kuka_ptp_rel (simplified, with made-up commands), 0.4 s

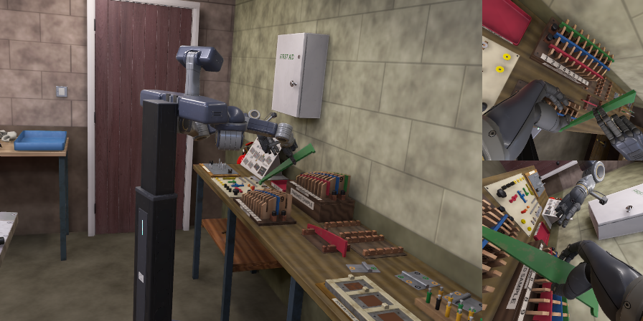R joints -58 97 93 112 -35 -84 -132, 544 -106 281, 58 -7 -81, 43 88 23, 50, tips 15 14 124, 24 78 125, 6 80 125, -10 43 56, -22 42 51. L joints 31 77 -64 59 106 -83 68, 578 59 293, -42 -87 -26, -61 5 79, 17, tips 15 -31 124, 24 -63 125, 6 -62 125, -10 -40 66, -21 -39 59. Torso joints 670. Base. Camera -933 -1561 710, 61 76 -22, 79 -61 7

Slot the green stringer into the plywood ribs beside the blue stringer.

R: PTP_REL {A1 -0.95, A2 -0.43, A3 -0.17, A4 -1.02, A5 0.55, A6 0.51, A7 -0.26}
R: GRIP(35.1)
L: PTP_REL {A1 -4.10, A2 -2.30, A3 -0.11, A4 1.05, A5 -1.11, A6 4.74, A7 3.60}
L: GRIP(16.9)
SET_torso({t1 1.0})
